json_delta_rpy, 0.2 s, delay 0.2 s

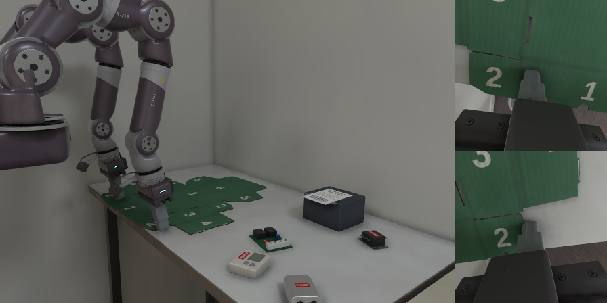R 330 -183 15, 21 0 -98, 1 -100 0, 0. L 332 112 17, 20 0 -98, 0 -100 -1, 0. Base. Camera -67 -961 375, 60 77 -19, 79 -61 0

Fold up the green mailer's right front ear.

{"right": {"position": {"x": 0.9, "y": 1.8, "z": 13.0}}, "left": {"position": {"x": 0.2, "y": -0.3, "z": -0.1}}}
